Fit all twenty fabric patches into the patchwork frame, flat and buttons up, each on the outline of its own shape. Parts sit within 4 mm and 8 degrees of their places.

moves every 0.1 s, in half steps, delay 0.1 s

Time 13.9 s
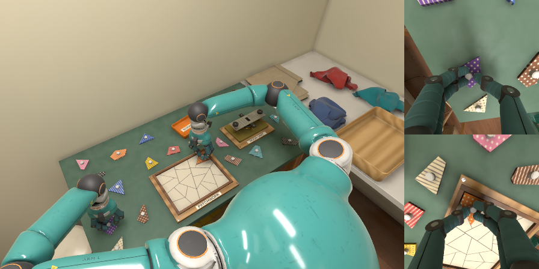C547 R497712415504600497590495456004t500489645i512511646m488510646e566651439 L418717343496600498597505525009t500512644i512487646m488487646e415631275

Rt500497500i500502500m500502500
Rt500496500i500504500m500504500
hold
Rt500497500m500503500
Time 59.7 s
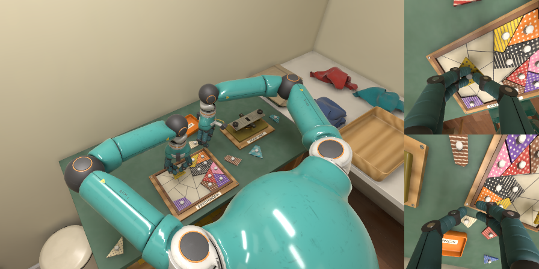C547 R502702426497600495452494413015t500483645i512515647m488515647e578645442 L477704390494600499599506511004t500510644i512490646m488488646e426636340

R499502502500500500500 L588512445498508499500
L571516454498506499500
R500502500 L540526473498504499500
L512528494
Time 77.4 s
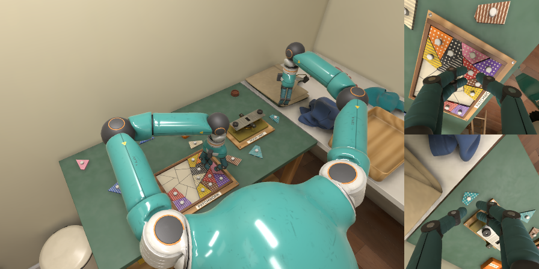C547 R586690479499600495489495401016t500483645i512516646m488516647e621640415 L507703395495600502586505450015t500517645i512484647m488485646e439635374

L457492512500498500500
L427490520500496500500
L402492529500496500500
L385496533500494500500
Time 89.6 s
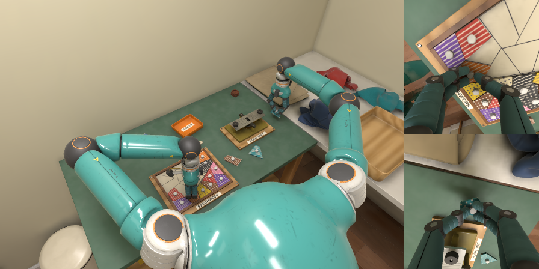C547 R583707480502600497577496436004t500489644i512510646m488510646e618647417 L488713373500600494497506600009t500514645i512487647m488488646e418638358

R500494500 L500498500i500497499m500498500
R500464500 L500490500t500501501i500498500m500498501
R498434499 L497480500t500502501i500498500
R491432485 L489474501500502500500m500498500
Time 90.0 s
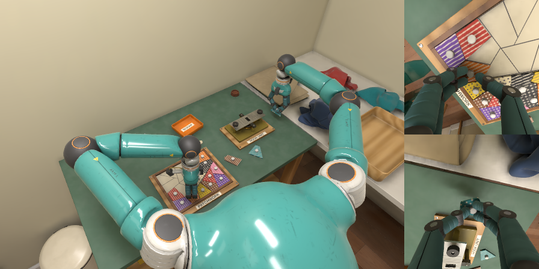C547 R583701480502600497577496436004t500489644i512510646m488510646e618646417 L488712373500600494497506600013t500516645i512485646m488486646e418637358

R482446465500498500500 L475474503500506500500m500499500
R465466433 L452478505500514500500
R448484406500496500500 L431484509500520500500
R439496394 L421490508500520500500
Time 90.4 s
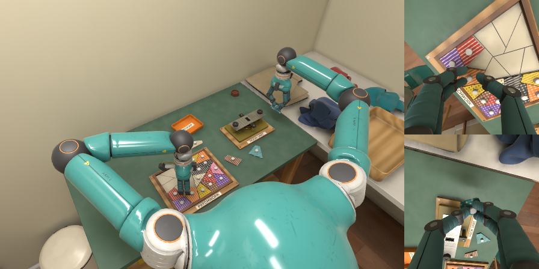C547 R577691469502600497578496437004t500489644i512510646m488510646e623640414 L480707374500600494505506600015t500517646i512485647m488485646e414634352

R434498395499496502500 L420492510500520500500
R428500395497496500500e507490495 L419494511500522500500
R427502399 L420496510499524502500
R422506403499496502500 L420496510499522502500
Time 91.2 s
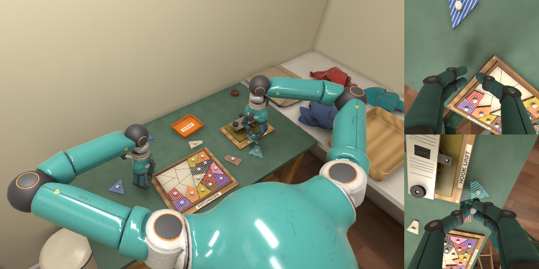C547 R546693424504600497581495442004t500489644i512510646m488510646e620639415 L445704378498600494537506593015t500517646i512484647m488484646e402632325

R408520417499496502500 L417502510500522500500
R402520421 L420504510502522501500
R400520424500496500500 L426508509502522501500
R399518428 L434506508499518502500
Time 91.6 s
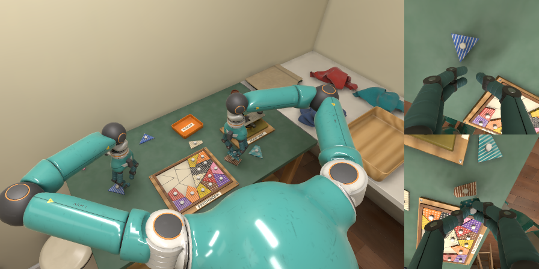C547 R526698406504600497583495444004t500489644i512510646m488510646e600642421 L427705380498600495552505585015t500517646i512484647m488484646e400631317

R398518432499496502500 L447508506499514502500
R397518437499496502500t500505498m500498500e382508487 L462508505502510501500
R394518440500496500500e384504478 L476508504502508501500
R392518443500496500500 L489504501500504500500
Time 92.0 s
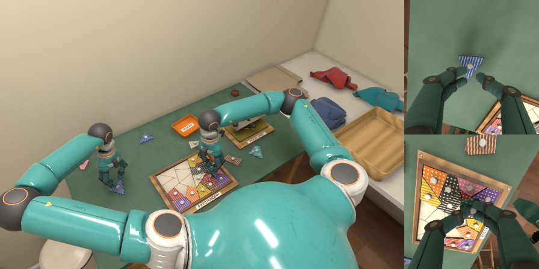C547 R503702391504600497585495447004t500489644i512510646m488511646e574645420 L417707382497600495560506580015t500517646i512484647m488484646e399632314

R391516447t500503499
R402514456499498502500t500504499i500496499m500496499
R422516465
R454524481500498503500t500505498
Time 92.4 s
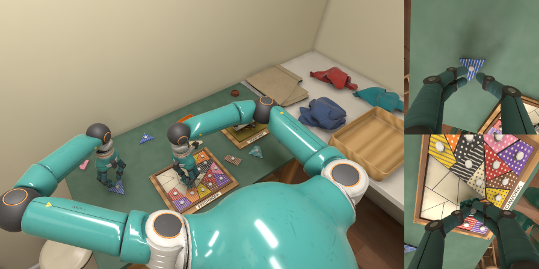C547 R481705380505600496586494449004t500489644i512510646m488511646e550647412 L416707382497600495561506579015t500517646i512484647m488484646e399632314

R485530496502498501500t500504498m500497499
R500520503i500497499
R502506501t500503499m500498500
hold
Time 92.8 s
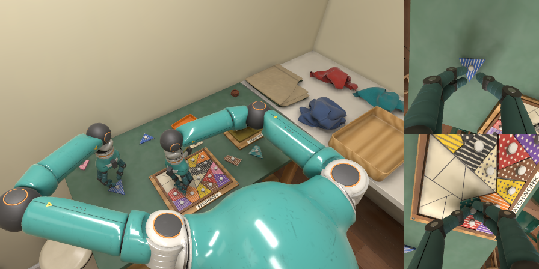C547 R477710379505600497586494449004t500489644i512510646m488511647e544649408 L416707382497600495561506579015t500517646i512484647m488484646e399632314

hold
R500502500t500505498m500496498 L501522498500502500500
R498504499 L501542498500504500500
R498508499i500496498 L501544498500504500500
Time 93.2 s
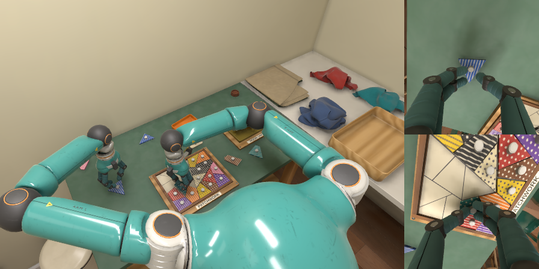C547 R477710379504600497586495449004t500489645i512510646m488510647e545650408 L416710381497600495562506578015t500517646i512484647m488484646e399633315

R500508500 L498536499t500496500i500504500m500504500
R500508500 L500524500t500495500i500505500m500505500
R501508498 L500514500t500495500i500505500
R503506497 Lt500497499i500502499m500502499
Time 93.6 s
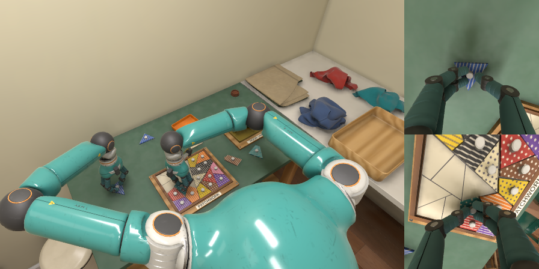C547 R477712379504600497586495449003t500489644i512509646m488510646e544650408 L416716381497600495563506578009t500513645i512487647m488487647e399635316

R501504496 Lt500495498i500504498m500504498
Lt500493496i500506497m500506497
Rt500504498i500497499m500498499 L498500499t500494498m500505498
R500498500t500501500i500499500m500499500 L501470498
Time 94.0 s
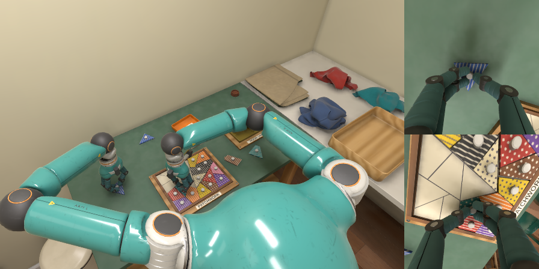C547 R478712378504600497586495449003t500489644i512509646m488510646e544651408 L416717381497600495563505578004t500510644i512489646m488489646e399635316

Rt500499500i500501500m500501500 L500438500t500495498
Rt500498500i500502500m500502500 L500450500m500505499
Rt500496500i500503500m500503500 Li500505499
R500500500i500503500m500503500 L500498500
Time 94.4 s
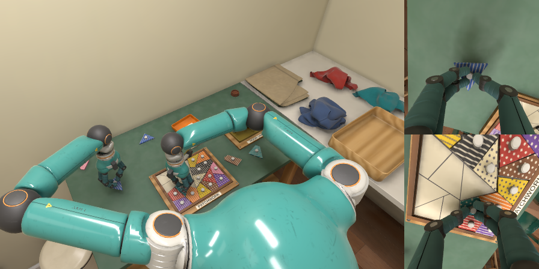C547 R478712378504600497586495449007t500488645i512511646m488512647e544651408 L416708381497600495563506578004t500510644i512489646m488489646e399633314

Rt500498500
R500496500t500499500i500503500m500502500 L503498500e502494501
R500478503t500499500m500502500 L519494502500502500500e502492507
R501462511500494500500t500498501 L540488504e503494513
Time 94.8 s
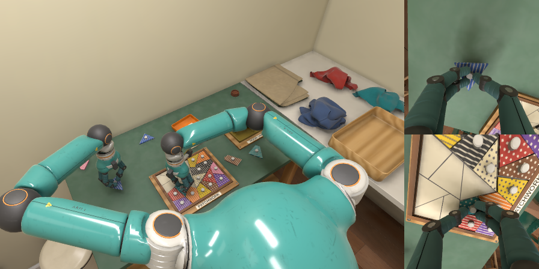C547 R478711378505600497586494449012t500485645i512514646m488515647e545651408 L417708381497600495563506578003t500510644i512490646m488490646e399632314

R509464549500468500500 L573486508500504500500
R518476592500440500500 L599488511500504500500
R523482617500424500500 L616490512500506500500
R524488625500418500500i500501500 L624494513498506499500
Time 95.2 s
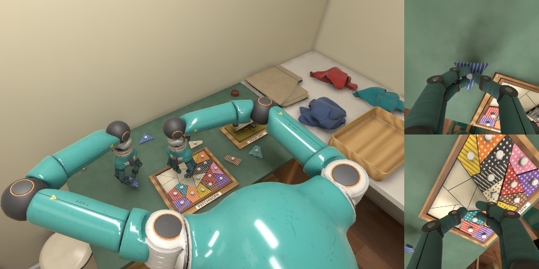C547 R480704392505600499597495478015t500483646i512515646m488516647e549647411 L434705383496600495565506576003t500510644i512490646m488490646e400632321

R524494625500416500500 L626496513498506499500e529504588
R526500624500416500500 L625500511500506500500e538500593
R524504623500418500500 L626504513500506500500e547502600
R521508610500424500500 L622506512
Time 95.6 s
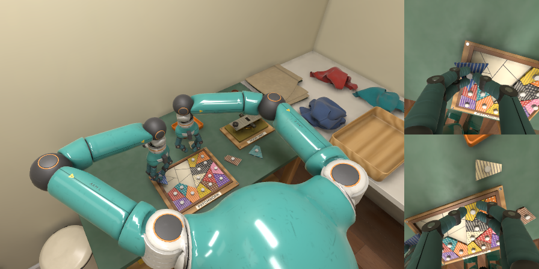C547 R485703420504600501592496539016t500483646i512516646m488516647e557646415 L462704386496600495569506572003t500510644i512490646m488490646e407633339

R517514584500442500500 L610510510501504498500
R511514556502462501500 L591514509501504498500
R505508525502480501500 L550524505
L517530501
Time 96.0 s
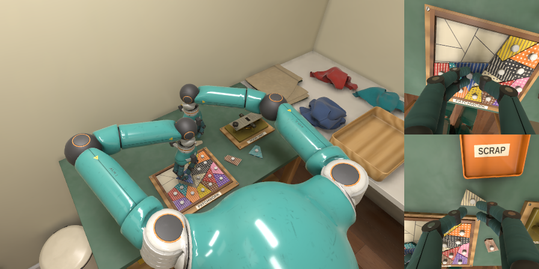C547 R488706436503600503571496570016t500483646i512516646m488516647e558647416 L484707389496600496571506570003t500510644i512490646m488490646e419636358

L500522500
hold
hold
hold
R498520499 L500502500500502500500
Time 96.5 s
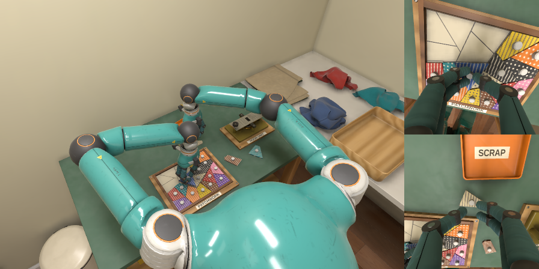C547 R488706436502600503570496571016t500483646i512516646m488516647e559647416 L484711389496600496571506570003t500510644i512490646m488490646e420638361

R498540499500498500500 L500504500
R500546500 L500508500t500495498
R500536500t500504500i500497500m500495500 L500510500
R498522499t500505500i500496500 L500508500m500504499
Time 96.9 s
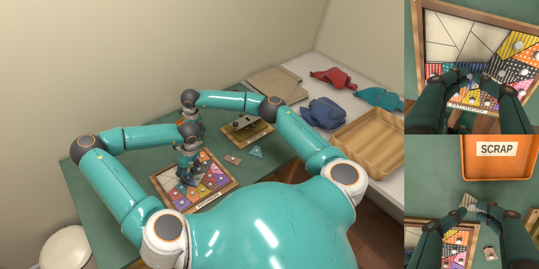C547 R487712436502600503570496572016t500483646i512516646m488516647e558650415 L484712389496600496571506570003t500510644i512490646m488490646e421639361

R500514500t500505500i500496500m500495500 L500508497i500504499
Ri500496500 L501506496t500496499
Rt500502499i500499500m500497499 L504504495
Rt500504498i500498499m500495498 Lt500495498
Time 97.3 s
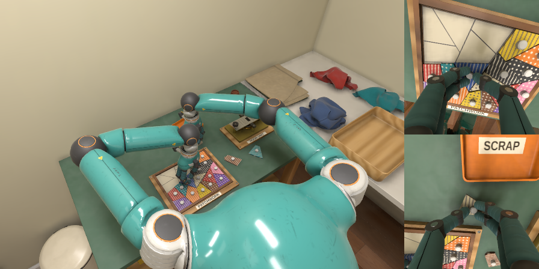C547 R487715436502600503570496572007t500488645i512512646m488512647e558652415 L485713388496600496571506570004t500510644i512490646m488490646e420640361

R500500500t500504498 Lt500495498
R500468500t500505498i500496498m500494498 Lt500498499i500501499m500501499
R500438500i500497499 L500498500t500503500i500497500m500497500
R500452500 Lt500506501i500494500m500495500
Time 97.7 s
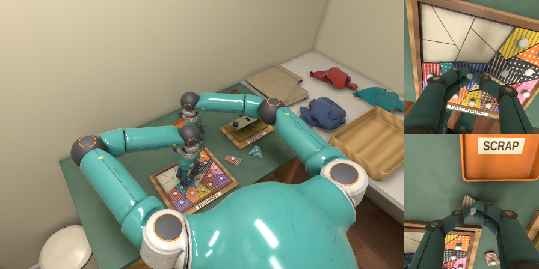C547 R487713436502600503570496572004t500489644i512511646m488511647e558651415 L485714388496600496571506570004t500510645i512490646m488490646e421640361

R501484498 Lt500506501m500495500
Li500496500m500496500
hold
L500496500
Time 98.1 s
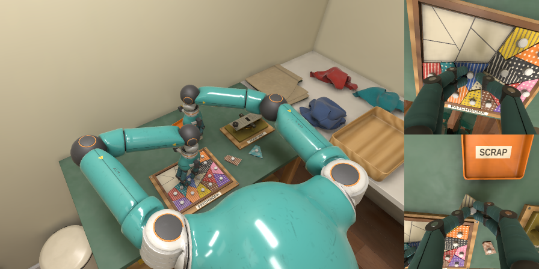C547 R487707436502600503570496572004t500490644i512511646m488510646e559647416 L485713388496600496571506570014t500516645i512485646m488485646e421640361

L500482500
L495466506500498500500
L472466531500488500500e489476486
L445476561500474500500e488480483
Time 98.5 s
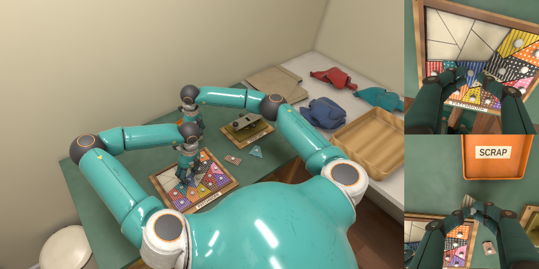C547 R487707436502600503570496572004t500490644i512511646m488510646e559647416 L485710388496600496571506570016t500517646i512484646m488484646e420638360

L430484580500466500500
L422486589500464500500
L421496588500464500500
R500498500500502500500 L421492591502462501500
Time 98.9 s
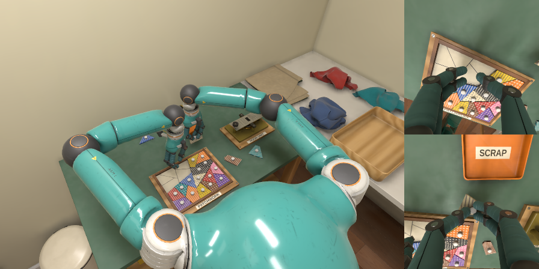C547 R487707436502600503570496572004t500490644i512511646m488510646e559647415 L470705404497600494553506584016t500517646i512484646m488484646e418636357

R498492496500512500500 L421496588502462501500
R496488492500524500500 L422498589502462501500
R493488484500548500500 L421502591502462501500
R490492477500570500500 L422504589502464501500
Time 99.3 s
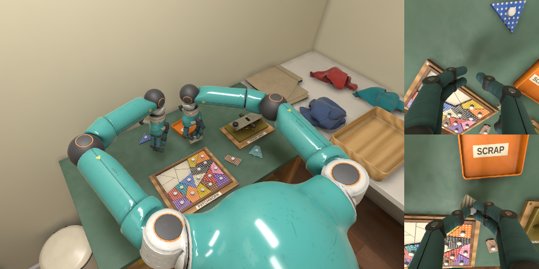C547 R487705435503600503576496565004t500490644i512511646m488510646e558646415 L453704423499600494527506596016t500517646i512484646m488484646e421638361

R490496474500576500500 L431506578502468501500
R491496472500574500500 L442508569502472501500
R491494472500578500500 L453510555502476501500
R490494471500586500500 L466512542502482501500
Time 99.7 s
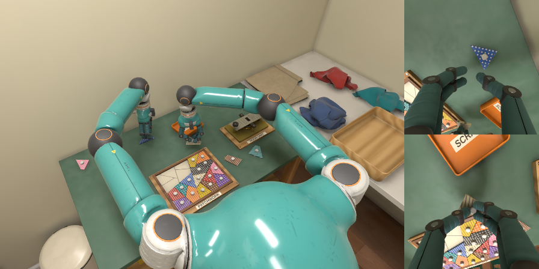C547 R485704430504600501599496517004t500490644i512511646m488510646e557646415 L437705441500600494502506600016t500517646i512484646m488484646e431642370

R488496470500590500500 L479510526500490503500
R490498468498592499500
R490498468498592499500
R490500468500594500500 L500500500
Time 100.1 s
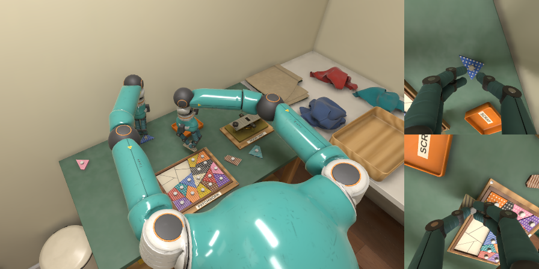C547 R483703423504600497588495453004t500490644i512511646m488510646e555646414 L432707447500600494493506600016t500517646i512484646m488484646e441645376

R490502468500594500500
R491502470500594500500
R490502468500592500500
R490502468500592500500
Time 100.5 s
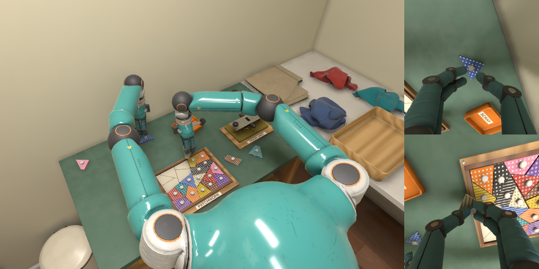C547 R481703416501600495536495407004t500490644i512511646m488510646e555646414 L432707447500600494493506600016t500517646i512484646m488484646e440645376

R490504468500594500500
R488506470500592500500
R490508471498586499500
R493510474498576499500
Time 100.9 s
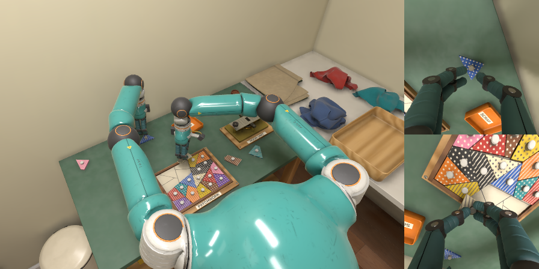C547 R479704410498600495476494403004t500490644i512511646m488510646e555647414 L432707447500600494493506600016t500517646i512484646m488484646e440645376

R494516482500554500500
R496526492500526500500
R500526497
R502514501
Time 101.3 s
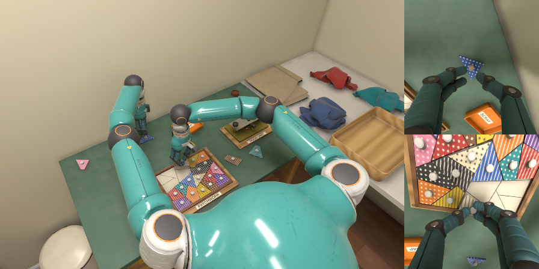C547 R477707405496600495434494425004t500490644i512511646m488510646e554649414 L432707447500600494493506600016t500517646i512484646m488484646e440645376

hold
hold
hold
R499502502 L500522500
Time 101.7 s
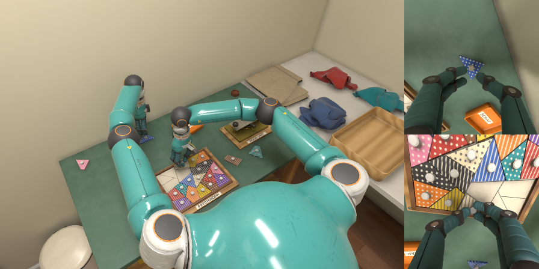C547 R478710405496600495433494426004t500490644i512511646m488510646e555650414 L432707447500600494493506600016t500517646i512484646m488484646e440645376

R500504503 L502542501
R502508501 L502546501
R500508500 L500534503t500496500i500504500m500503500
R500508500 L500524500t500495500m500504500
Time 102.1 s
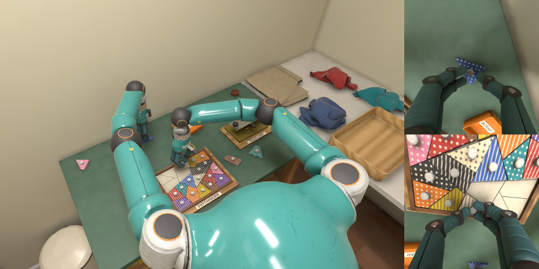C547 R478711405496600495433494426004t500490644i512511646m488510646e555650414 L432714447500600494493506600016t500517646i512484646m488484646e441649376

R500506500 L500514500t500495500i500504500m500504500
R499506502 Lt500497500i500504500m500504500
L500508497498502499500t500498499i500502499m500501499
R499502502 Lt500495497i500504498m500503498
